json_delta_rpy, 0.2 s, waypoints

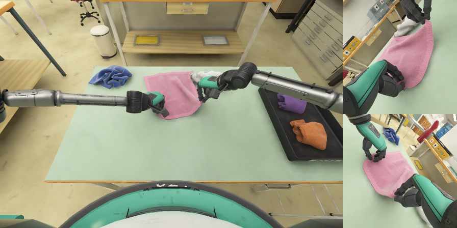R 489 -138 882, 0 0 -100, 77 64 -1, 0, tips 16 39 126, 22 51 126, 8 52 126, -13 47 122, -28 49 109. L 474 59 816, 5 -2 -100, -90 43 -6, 6, tips 16 -39 123, 21 -59 125, 4 -60 125, -13 -56 122, -28 -58 109. Base. Head 0 54. Camera 92 0 1372, 54 0 -84, 0 -100 0

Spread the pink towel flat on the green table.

{"right": {"position": {"x": 0.3, "y": 0.1, "z": -0.2}, "thumb": {"thumb_x": 4.7, "thumb_y": 43.0, "thumb_z": -25.6}, "index": {"index_x": -4.1, "index_y": -24.4, "index_z": -12.7}, "middle": {"middle_x": -3.8, "middle_y": -13.3, "middle_z": -7.3}, "ring": {"ring_x": 0.0, "ring_y": -0.1, "ring_z": 0.0}, "little": {"little_x": 0.1, "little_y": 0.0, "little_z": 0.0}}, "left": {"position": {"x": 1.1, "y": 0.0, "z": -3.3}, "grip": 0.00, "thumb": {"thumb_x": 2.0, "thumb_y": -17.0, "thumb_z": -7.0}, "index": {"index_x": 0.0, "index_y": 11.0, "index_z": -4.0}, "middle": {"middle_x": 0.0, "middle_y": 6.0, "middle_z": -2.0}, "ring": {"ring_x": 0.0, "ring_y": 0.6, "ring_z": 0.0}, "little": {"little_x": 0.1, "little_y": 0.6, "little_z": 0.0}}}
